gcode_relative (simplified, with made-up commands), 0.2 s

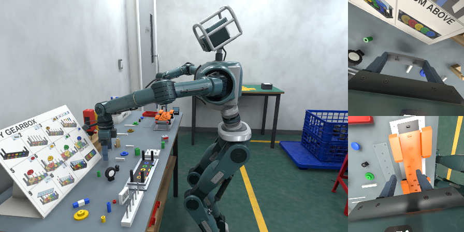R 396 -243 924, 1 0 -100, -100 -7 -1, 53. L 534 384 855, 1 0 -100, 23 -97 0, 91. Base. Camera 109 1283 1298, 12 -95 -27, -99 -13 -1

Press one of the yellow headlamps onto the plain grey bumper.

T1 G91 G1 X46.0 Y-4.8 Z-5.4 A0.1 B-0.1 C6.0 S30.8
T2 G91 G1 X0.3 Y0.0 Z0.7 A0.0 B0.0 C0.0 S80.9
